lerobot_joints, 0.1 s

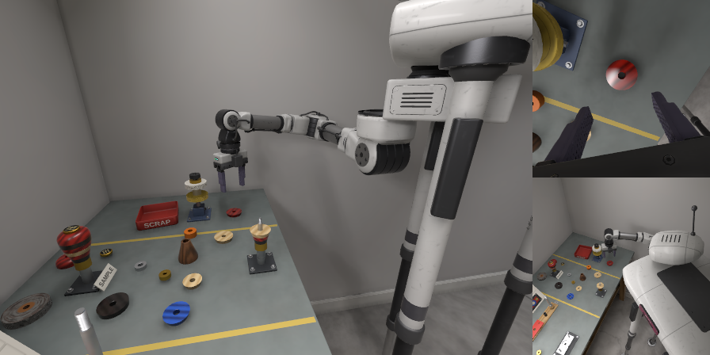R joints 49 93 -81 113 -84 97 -101, 688 59 118, 0 0 -100, -25 -97 0, 71. Torso joints 637. Base. Camera 192 670 421, 48 -81 -33, -87 -50 -2
{"j1.pos": 48.7, "j2.pos": 93.1, "j3.pos": -80.8, "j4.pos": 112.5, "j5.pos": -83.5, "j6.pos": 97.5, "j7.pos": -101.2, "grip.pos": 65, "t1.pos": 636.7, "forward.pos": 0.0, "left.pos": 0.0, "turn_left.pos": 0.0}

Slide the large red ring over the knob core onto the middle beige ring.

{"j1.pos": 49.0, "j2.pos": 90.5, "j3.pos": -84.8, "j4.pos": 112.0, "j5.pos": -87.8, "j6.pos": 95.0, "j7.pos": -106.0, "grip.pos": 65, "t1.pos": 636.8, "forward.pos": -0.2, "left.pos": -0.1, "turn_left.pos": 0.0}
